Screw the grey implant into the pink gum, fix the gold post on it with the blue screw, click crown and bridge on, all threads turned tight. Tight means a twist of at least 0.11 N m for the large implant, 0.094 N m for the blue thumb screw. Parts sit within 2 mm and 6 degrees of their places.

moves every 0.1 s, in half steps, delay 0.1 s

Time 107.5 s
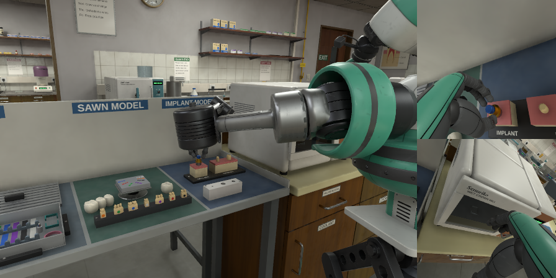C514 R613516483500600500486500599096t515488623i521606624m504606625r487607622l472604602e699489464 L490576499501600500588499452021t515471624i524435625m506435625r490460565l479461558e493528400

L498500501498404501500t500495500i500505500m500505500
L500500500497420499500t500496500i500505500m500505500
L499500498497448499500t500501500i500505500m500505500
Li500505500m500501500
L501500497498498501500i500505500
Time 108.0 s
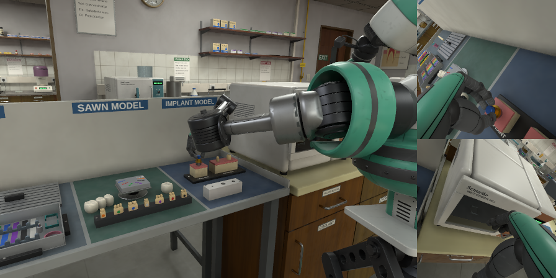C514 R613516483500600500486500599096t515488623i521606624m504606625r487607622l472604602e700489464 L489576499501600501599499516010t515468625i524443625m506441626r490460566l479461560e500534418

L502500499i500505500
Lt501494499i499502499m500504499
Lt501488497i498504498m500506498r500500497l500500497
Lt501488497i498504498m500507498
Lt501488496i498507497m499507497
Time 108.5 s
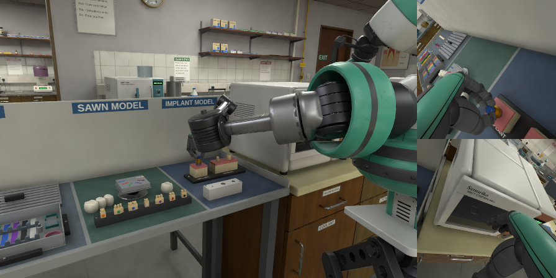C514 R613516483500600500486500599096t515488623i521606624m504606625r487607622l472604602e700489464 L490576499500600500599500515007t515466624i524444626m507442625r490460564l479461558e500534418

Lt501486495i498508496m499509496r500500497l501500498
L500498500500506500500t501485495l501499498
L500498500500514500500i498508497r500500497l501499498
L501498497500530500500r500500497l500500498
L501498497502548499500i499507498l500500498
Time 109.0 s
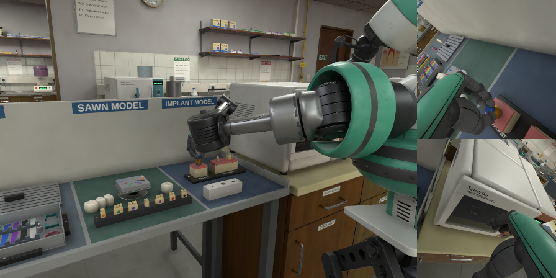C514 R613516483500600500486500599096t515488623i521606624m504606625r487607622l472604602e700489464 L489576499500600500600500508006t515465624i523445625m506443625r490460561l479460555e500534417

L502498499502568499500r500500497l500500498
L502498499502588499500t500483494i498509497m500509496l500499498e466470423
L504498498500602500500t500481493i498509496m499510495r499499498
L504498498500608500500t501479492i498510496m499511495l500499499
L504500498502608499500m499512494l500499499
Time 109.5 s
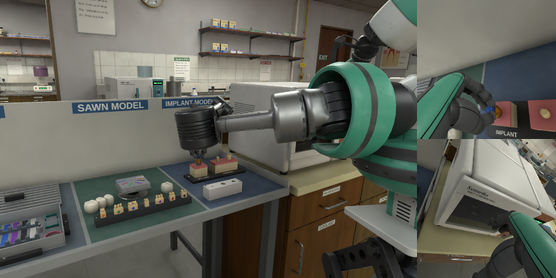C514 R613516483500600500486500599096t515488623i521606624m504606625r487607622l472604602e700489464 L490576499500600499582499443005t515465624i524446625m506443625r490459557l479459552e493529403

L503498496501608497500r500499499
L501498497501606497500i497508497
L502498499502600499500
L502496499504596498500t501481492r500498499
L500496500504594498500
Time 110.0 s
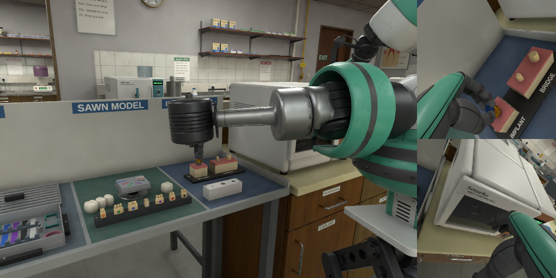C514 R613516483500600500486500599096t515488623i521606624m504606625r487607622l472604602e700489464 L490576498499600498498498400005t515464624i523446625m505442625r490458556l478458551e490523391

L500496500502590499500
L500496500502580499500e509518545
L501496502502560499500t500488496i499505498m500508497
Lt500498500i500501500m500501500
L503496501501496502500t500501500i500499500m500499500
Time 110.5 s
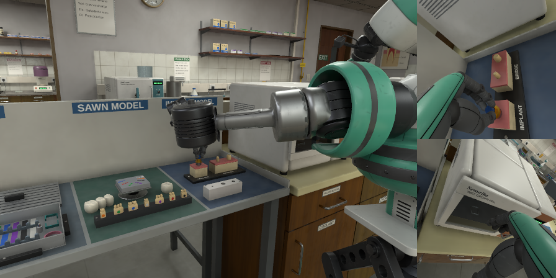C514 R613516483500600500486500599096t515488623i521606624m504606625r487607622l472604602e700489464 L490576498500600500445500417005t515465624i523446625m505443625r490457556l478458551e492526398

L502496499498462501500i500498500m500498500
L500498500498436501500t500500499i500497500m500497500
L500500500498418501500t500501499i500497500m500497500
L502502499498410501500t500505500i500490500m500494500r500502502l500501502
L502500499500406500500t500506500m501495500r500501504l501503503
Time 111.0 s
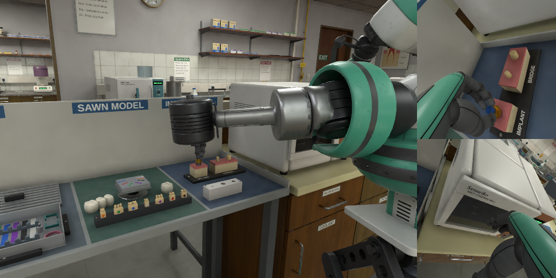C514 R613516483500600500486500599096t515488623i521606624m504606625r487607622l472604602e700489464 L490576498499600499486499401012t515468624i524442625m505439626r490457556l478458551e491523393

L503500501500404500500t500503501i500494500r500502507l501502505
L501500502500400500500i500498500l500501503
L499500503500394500500r500500504l500500502
L496500502498390501500r500500502l500500502
L496500502498390501500t500497500i500501500m500502500r500501503l501500504e519534580
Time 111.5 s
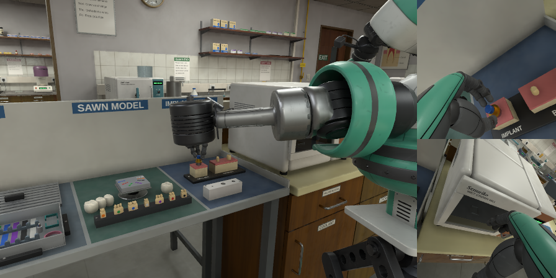C514 R613516483500600500486500599096t515488623i521606624m504606625r487607622l472604602e700489464 L490576498501600500565500424022t515472625i524435625m506435626r490459563l478461556e491524394

L498500501498392501500t500494500i500504500m500506500
L498498501498394501500t500494500l500500502
L500500500497406499500t500494500i500505500m500506500
L500500500497422499500t500499499i500505500m500506499
L501500497497454499500i500505500m500501499
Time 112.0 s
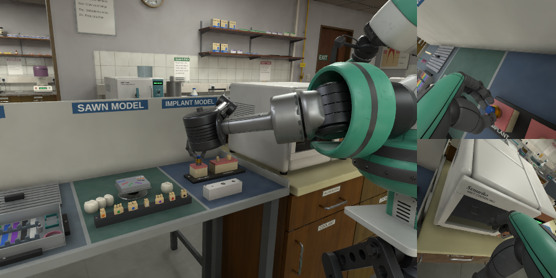C514 R613516483500600500486500599096t515488623i521606624m504606625r487607622l472604602e699489464 L489576499501600501600499507011t514467625i524440625m506441626r490460566l479461560e499533416

L501500497498490501500i500505500
L502500499498526501500i500505500
L502500499498550501500t501498500i500501500m500502500
L502498499499574498500t501490497i499503498m500506498r500499499l500500499
L502500499501592497500t502483495i498506497m500509497r500500497l501500497e465468421
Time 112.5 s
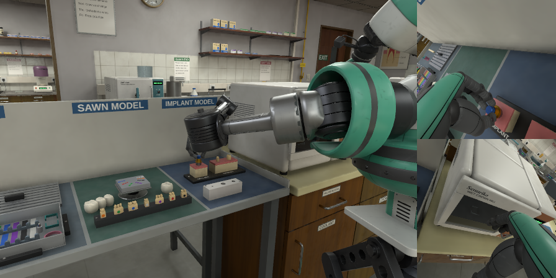C514 R613516483500600500486500599096t515488623i521606624m504606625r487607622l472604602e700489464 L490576499500600500600500492009t515467624i524444626m506442626r490460566l478461560e498533414

L502498499502604499500t502480493i498509496m500511495
L503498496502608499500t502480492i498509496r500500497
L504498498502610499500t501480492m499511494r500500497l501500497
L504498498502612499500
L504498498504608498500t501482493m499512494r500500497
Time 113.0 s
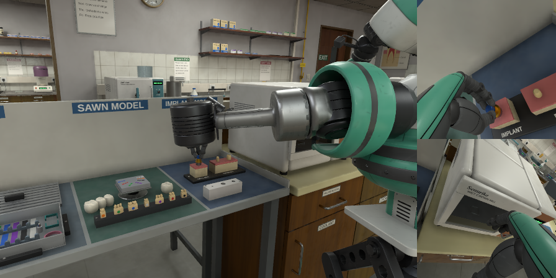C514 R613516483500600500486500599096t515488623i521606624m504606625r487607622l472604602e700489464 L490576498500600498555499417006t516464623i524444625m506442625r490460561l479461556e491525395

L502496499504602498500t500482493i498510496r500500497l500500498
L502496499504596498500
L503496501502594499500
L503496501502590499500r499499498l500499498
L503496501502580499500
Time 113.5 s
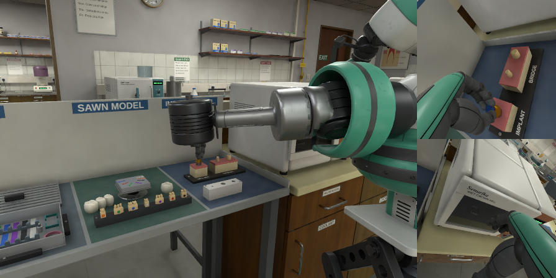C514 R613516483500600500486500599096t515488623i521606624m504606625r487607622l472604602e700489464 L490576498499600499474499403005t517464624i524445625m506443625r491460558l479461553e491523392

L503496501502558499500t498490496i499504498m500506497r500499500l500500499
Lt498499500i500499500m500500499r501501501l500501501
L504496498500494500500t498500500i500498500m500498500
L502496499500460500500t498501500i500498501m500497501
L501498497498444501500t498500499i500497500m500497500
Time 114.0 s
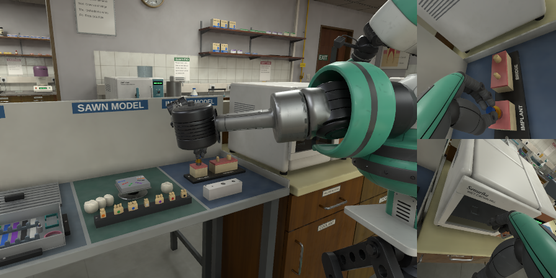C514 R613516483500600500486500599096t515488623i521606624m504606625r487607622l472604602e700489464 L490576498500600500449500414009t518467624i524444624m506442625r491460558l479461553e492527398

L500500500500450500500t499501499i500497500m500497500
L500500500500462500500t499505500i500493500m500494500r500500502l501500502
L500502500500468500500t499505501i500493501r499499505l500500502
L500500500500468500500t499503501m500497500r499500505l500500504
L500500500500468500500t499501500r499500503
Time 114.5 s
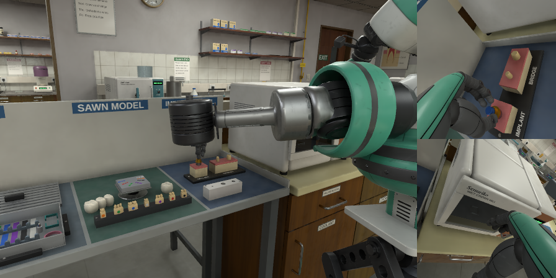C514 R613516483500600500486500599096t515488623i521606624m504606625r487607622l472604602e700489464 L490576498500600500485500401020t516471624i524437625m506435625r491460561l479461554e491523392

L500498500500468500500t499500500r500500502l501501503
L502500499498456501500r500500502l500500502
L500500500498432501500
L500500500498412501500r500500502l500500501
L501500502500400500500r500499501l500500501e504512531
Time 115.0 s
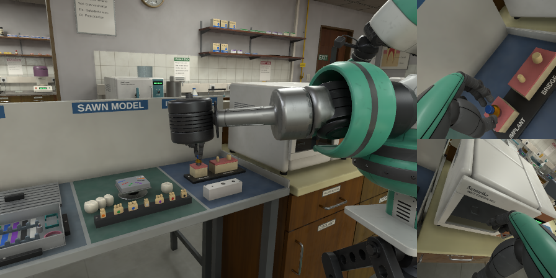C514 R613516483500600500486500599096t515488623i521606624m504606625r487607622l472604602e700489464 L490576498500600499527499404021t515472624i524435625m506435625r490460565l478461558e490522390

L501500502500394500500
L499498503498390501500
L498500501497390499500t500496500i500504500m500503500
L498500501498392501500t500495500i500505500m500505500
L500500500498400501500i500505500e535526588
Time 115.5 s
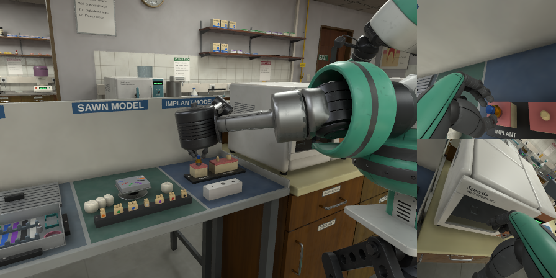C514 R613516483500600500486500599096t515488623i521606624m504606625r487607622l472604602e700489464 L490576499501600501593499462018t515470624i524437626m506436625r490460566l478461559e493529403

L500500500496414500500t500496500i500506500m500505500
L500500500496436500500t500496500i500506500m500505500
L501500497497466499500t499500500i500506500m500505500
L501500497500492500500t500501500i499506500m500500499
Lt501493498i499503499m500503498
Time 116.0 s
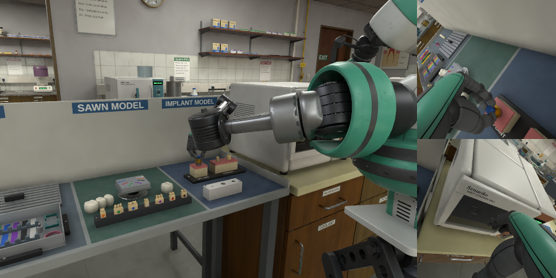C514 R613516483500600500486500599096t515488623i521606624m504606625r487607622l472604602e700489464 L489576499501600500599499516009t515467625i525444626m506442626r490460566l478461559e500533418

Lt502484495i498506497m500506497r500500497l501499498
L502500499t502476491i497509495m499510496
Li497510495r500500497l501499497
Lt501485495i498508497m499508497r500500497
L499498498500506500500t502484494m500508496r500500497l500500498
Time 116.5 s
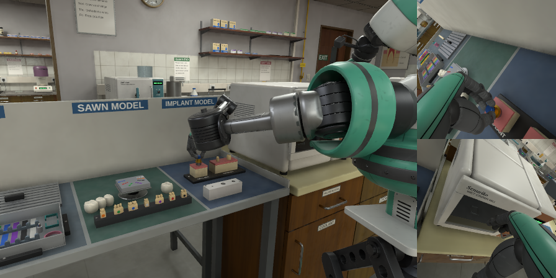C514 R613516483500600500486500599096t515488623i521606624m504606625r487607622l472604602e700489464 L490576499501600500599499515005t515464624i523445625m505442625r490460563l479460556e500533418

L499498498500516500500t502483494i498509496m500509496r500500497l500500498
L501500497500532500500t502484495i498508497m500508497r500500497l500500498
L501500497500550500500t502482493i498509496m500508496l500499498
L501498497500572500500t501484495i498508497m500507497r500499497l500499498
L502498499502590499500t500482493i498510496m500508496l500499498
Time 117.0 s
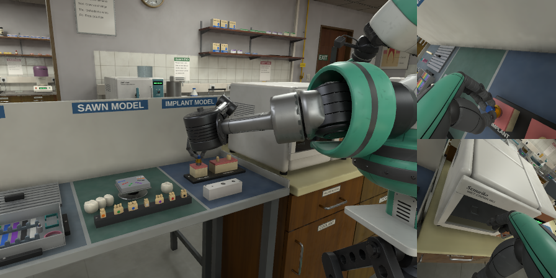C514 R613516483500600500486500599096t515488623i521606624m504606625r487607622l472604602e700489464 L490576499501600500599499489005t517464624i524444626m506443625r490460559l479460553e498532413

L502498499502602499500t498480492i497512495l500499498
L502498499502608499500t496479492i497513495r499499499
L503498501502590499500t494480492
L503498501502564499500t492481492i497515494r499499499
L504496503502544499500t491482492r500499499
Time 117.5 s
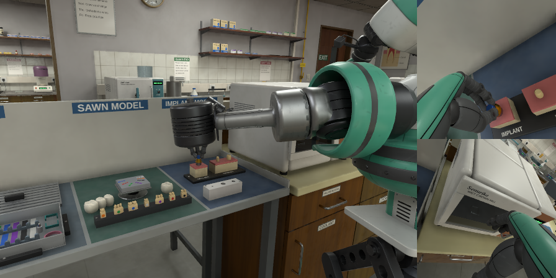C514 R613516483500600500486500599096t515488623i521606624m504606625r487607622l472604602e700489464 L489576498500600499561499421003t522462624i524442626m505446624r490458556l478458551e491525395

L504496503502538499500
L503500501500486500500t489482492
hold
Lt488482492m501504498
hold
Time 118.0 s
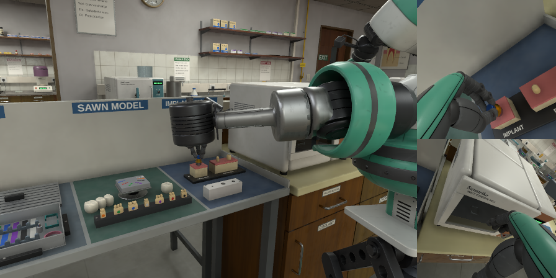C514 R613516483500600500486500599096t515488623i521606624m504606625r487607622l472604602e700489464 L489576498500600499557499418003t521462624i524443626m505445624r490457556l478458551e491524394

Lt488482492m501505498
L501500502499498498500t494491497i498508497m500503499
L500500500499494498500t501500500i500501500m499500500
L500500500500488500500t501500500i500499500m500499500
L499500498500484500500t501501500i500498500m500498500
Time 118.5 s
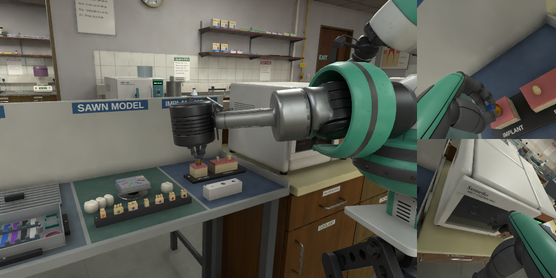C514 R613516483500600500486500599096t515488623i521606624m504606625r487607622l472604602e700489464 L489576498500600498559499419006t520464624i525442626m505445624r490457556l478458551e491525394

L497500499500474500500t500501500i499498500m500497500
L497500499500462500500t500502500i499497500m500497500
L499500498500454500500t497507500i500493499m500492500r500500503l500500502
L499500498498452501500t495508500i500494499m501493501r500501504l500501503
L500500500498464501500t495506500i500496499r500502507l501503504
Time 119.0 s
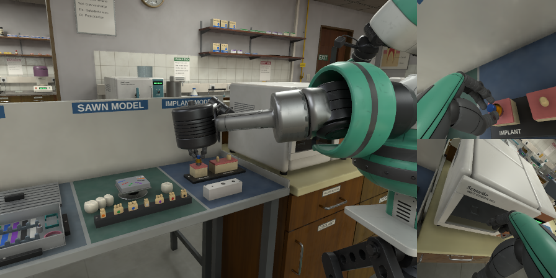C514 R613516483500600500486500599096t515488623i521606624m504606625r487607622l472604602e700489464 L489576498501600499580499439016t520469624i524436626m505439624r490458557l478458552e492527398

L501498502500482500500t497501500i499500500m501498501l501502505
L500498500r500500504l500500503
Lt499499500i500501500r500500502l500500503
Lr500500502
Lt499498500i500503500m500503500r500501502l501501503
L504500503500504500500t500496500i500505500m500505500
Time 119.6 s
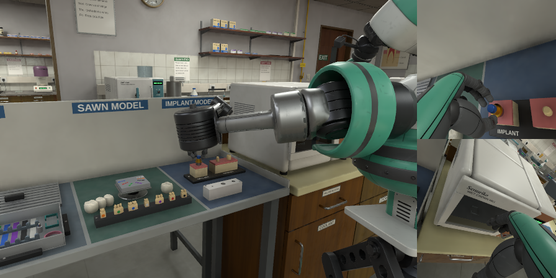C514 R613516483500600500486500599096t515488623i521606624m504606625r487607622l472604602e700489464 L489576498501600499586499450022t515472624i524435625m506435625r490459565l478461558e493529401

L505498506501508502500t500496500i500505500
L504498504501510502500t500496500i500506500m500505500
L501498502500510500500t500496500i500505500m500505500
L500500500500518500500t500496500i500506500m500505500
L502500499500524500500t500501500i500506500m500499500
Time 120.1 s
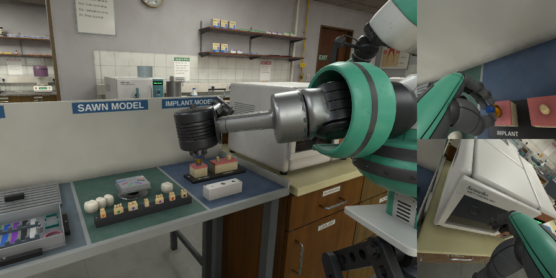C514 R613516483500600500486500599096t515488623i521606624m504606625r487607622l472604602e700489464 L490576499500600499583500445010t515467624i524442626m506441626r490460566l479461560e493529401

L502500499500530500500t500495498i499503498m500503498l500500499
L502500499502530499500t501485495i498507497m500508496r500499498l500500498
L502500499502530499500t502477491i497510494m500512494r500500497l501500497
L502498499502530499500t502480493i498510496m500511495
L502498499500530500500t501484495i498508497m500509496r500500497l501499497
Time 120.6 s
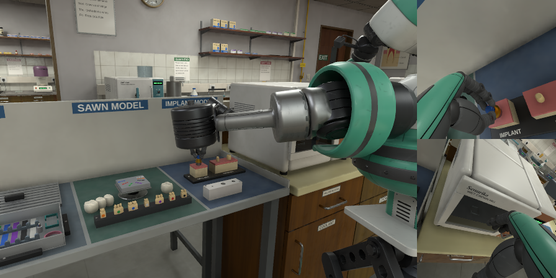C514 R613516483500600500486500599096t515488623i521606624m504606625r487607622l472604602e700489464 L490576499500600499568500427006t516465624i524445625m506443625r490459564l479461558e492526396

L503498501500530500500t499485495r500500497
L503498501500530500500l500500497
L503498501502532499500t498482493i498511495m499509495r500500497l500500498
L503498501502532499500t497480492i498512495m499510495l500500498
L504498500502530499500t497477490i497513494m499511494r500499497l500499498
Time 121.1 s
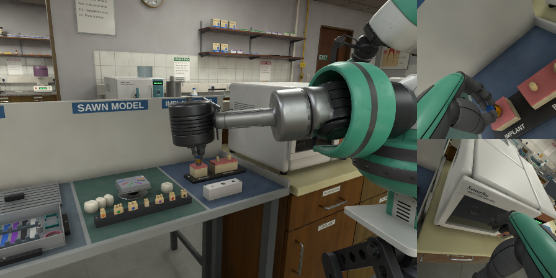C514 R613516483500600500486500599096t515488623i521606624m504606625r487607622l472604602e700489464 L489576498499600499547500412006t519464624i524443625m506444625r490460560l479461554e491524392

L503496501500530500500t496478490i497512495l500499498
L503496501500530500500
L503496501500530500500t495479491r499499499l500499499
L503496501502530499500
L504496503502532499500
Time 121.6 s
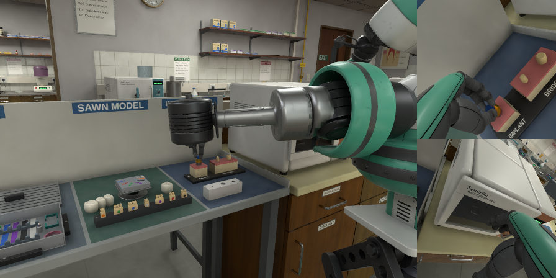C514 R613516483500600500486500599096t515488623i521606624m504606625r487607622l472604602e700489464 L489576498499600499520499402003t520463623i524444625m504445625r490459557l478459552e490523390

L504496503502530499500t493480491r500499499l500499499
L504496503500524500500
L504496503500516500500t491479491r500499499
L505496502499512498500
L505496502501510497500
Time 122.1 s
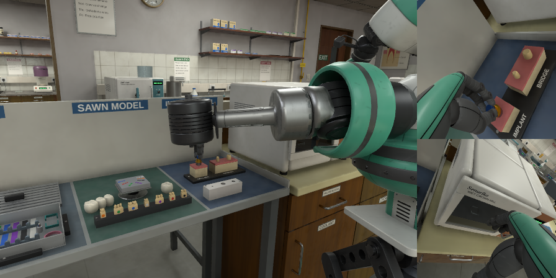C514 R613516483500600500486500599096t515488623i521606624m504606625r487607622l472604602e700489464 L489576498499600499501499400003t520463623i524444625m504446624r490458556l478458551e490523390

L505496502502510499500t490480491r500499500
L505496502500512500500
L505494502500512500500t489480491
L505494502499510498500
L505494502502510499500t488480491m502508496
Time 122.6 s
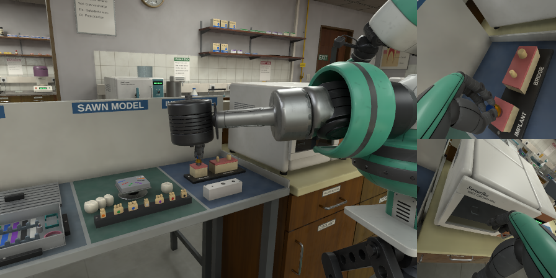C514 R613516483500600500486500599096t515488623i521606624m504606625r487607622l472604602e700489464 L489576498499600500492499400003t520463623i524443625m504446624r490457556l478458551e491523391

L505494502500512500500
L505494502500512500500
L508496503499512498500
L510496502501518497500t488478490m500506496
L509494500499526498500t500482492i496514494
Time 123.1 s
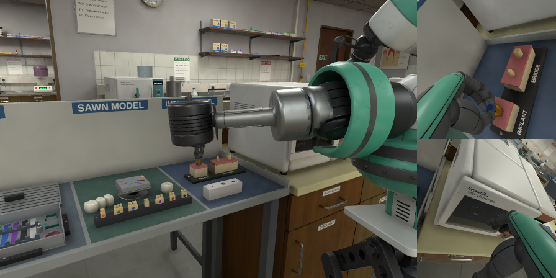C514 R613516483500600500486500599096t515488623i521606624m504606625r487607622l472604602e700489464 L489576498499600500484500401001t509461622i525443625m506447624r490457556l478458551e491524392

L507496496500530500500t513485495i497513495m499510495e502504513
L502498495498528501500t512490497e502502517
L499502494497520499500
L497504495497508499500t510492497i499503499
hold
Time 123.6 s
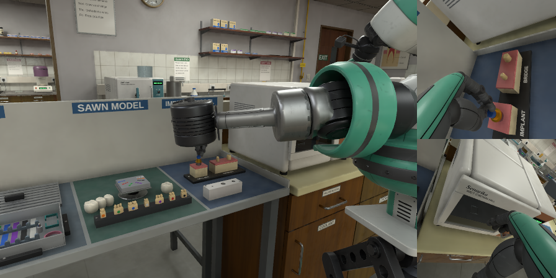C514 R614516483500600500486500599096t515488623i521606624m504606625r487607622l472604602e700489464 L490575499499600501463500407000t508449618i522454622m508444626r490457556l478458551e491525395

hold
hold
L496506496498506501500
L496506496498514501500t509494498m497513493
L496506496498528501500
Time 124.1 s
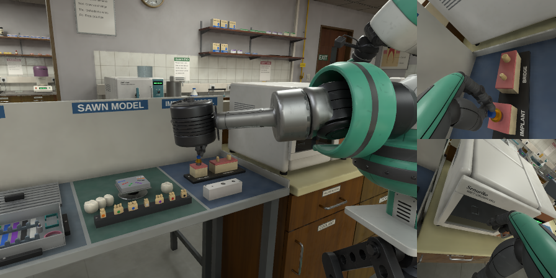C514 R614516483500600500486500599096t515488623i521606624m504606625r487607622l472604602e700489464 L491575499500600501461501408000t508449618i522454622m508443626r490457556l478458551e491525395

L496506496498536501500t508495498i499502499
L496506496498526501500t508501501i500497501m500508495r500501502l500501501
L496506496498504501500t507513505i502488503m501499498r500501503l501502505
L496506496497470499500t506522506i502484503m501492499r500502508l500501506
L497506495496442500500t505523506i502482502r500502507l501502507
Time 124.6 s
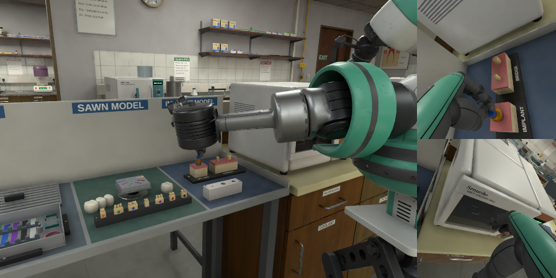C514 R614516483500600500486500599096t515488623i521606624m504606625r487607622l472604602e700489464 L490575499499600501445501417000t509449618i522451623m506442626r490458558l478459552e492527399

L497506490496420500500t506526507i501490501
L498508487496410500500t506529507i500496500r500501503l501501503
L499510489497404499500t506529506m500499500
L500514496497404499500t503523504
L498502501498402501500t499499500
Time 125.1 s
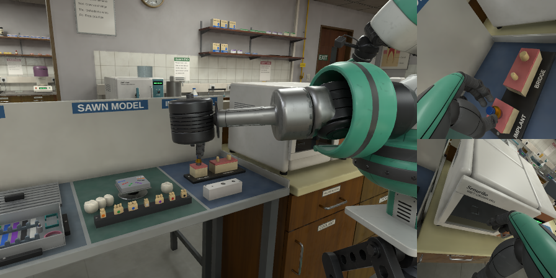C514 R613516483500600500486500599096t515488623i521606624m504606625r487607622l472604602e699489464 L490576498500600499505499400026t517476625i524435625m506435625r490460565l479461559e490523391

L499500503498396501500t497491499
L499498503498390501500t497489499
L498498501499390503500e519534573
L496498500499390503500t499495500i500504500m500505500
L496498502498392501500t500495500
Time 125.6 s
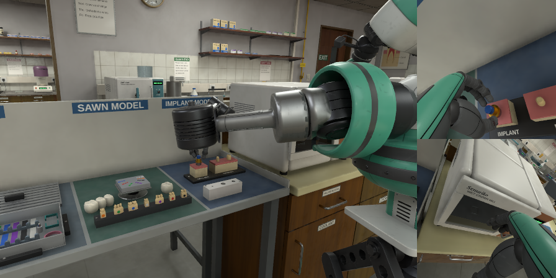C514 R613516483500600500486500599096t515488623i521606624m504606625r487607622l472604602e700489464 L490576499501600499581499441023t515473624i524435625m506435625r490460566l479461560e492528400

L498500501496400502500t500495500i500504500m500505500
L500500500496416502500t500495500i500504500m500505500
L502498499496444502500t500495500i500504500m500505500
L501498497498480501500t500495500i500504500m500501500
L501498497500516500500t500500499i500504500m500500499
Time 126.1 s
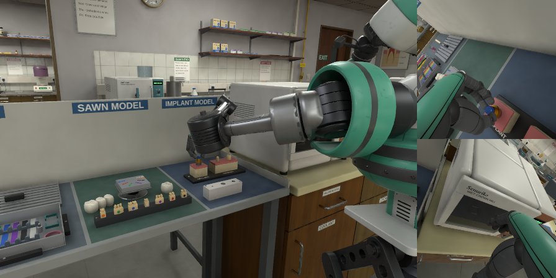C514 R613516483500600500486500599096t515488623i521606624m504606625r487607622l472604602e700489464 L489576499501600500599499512011t515467625i524441625m506441626r490460566l479461560e500535418

L501500497500544500500t500501499i500504500
L499500498500566500500i500505500e469480442
L501500497500586500500t500490498i499502499m500505498
L501500497500602500500t501481495i498506497m499509497r500500497l500500498
L503498496502608499500t502475491i497509495m499512495l501500497
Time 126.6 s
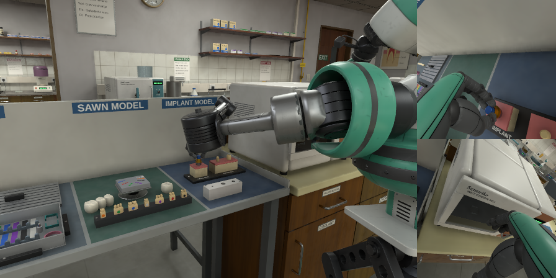C514 R613516483500600500486500599096t515488623i521606624m504606625r487607622l472604602e700489464 L490576499500600499596499473009t515467624i524445626m506441625r490460566l479461560e496532408

L501498497502610499500r500500497
L502498499502612499500t498479491i498511495r500500497l501499497
L502498499502610499500t496481492i498512495r500500497
L503496501504604498500t493481492l500500498
L503496501504598498500t490482493m501508496r500500497l500500498
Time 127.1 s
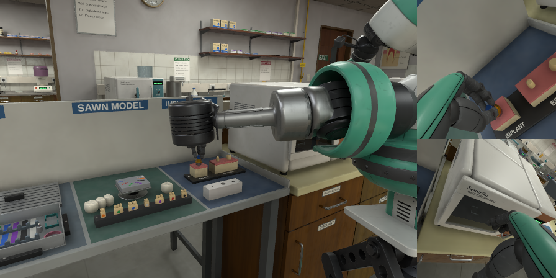C514 R613516483500600500486500599096t515488623i521606624m504606625r487607622l472604602e700489464 L489576498499600498535499406003t523461623i524443625m505444624r490460561l479460555e491523391

L505496502504596498500
L505494502502592499500t486484493i497514494m501505497r500499497l500499498e505514533
L507494501502584499500t483485493l500499498
L507492501502568499500t487490496i498511496m500501499
L508492498502540499500t495498499i499503499m500499500r500500501l500500501
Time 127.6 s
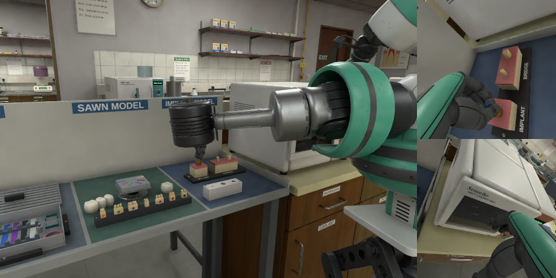C514 R613516483500600500486500599096t515488623i521606624m504606625r487607622l472604602e700489464 L489577498499600500459499409000t528457622i525443625m505450623r490460558l479460552e491525396

Lt499503501i499499500m500497501r500501501
Lt498504501i499497500m500495501
L506492499497498499500t498504501i500497500m500494501l500501501
Lt497504501i500497500m500495501
L503500496498496501500t495508501i500494500m500491501r500500502l500500501
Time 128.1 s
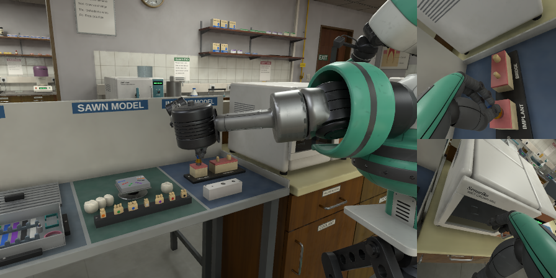C514 R613516483500600500486500599096t515488623i521606624m504606625r487607622l472604602e700489464 L490576499500600501444500417001t529460623i524441625m505447623r491460558l478460553e492527399

L501502497500488500500t492509501m501488501l500500503
L499502498500480500500t491508501m501490501r500499505
L500500500500476500500t492505501m501495501l500500503
L500498500500476500500m501500501
L502500499498476501500t497502500r500500502l501500502
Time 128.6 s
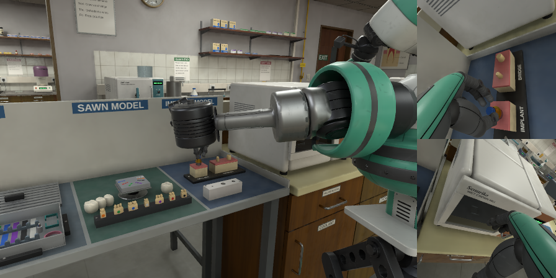C514 R613516483500600500486500599096t515488623i521606624m504606625r487607622l472604602e700489464 L490576499500600500454500411020t518470624i524435625m506434624r491460563l478460557e492526396

L499500498498470501500r499500502
L500500500498446501500
L500500500500422500500r500500502l500500501
L502500499500408500500r500500501l500501501
L502498499500404500500
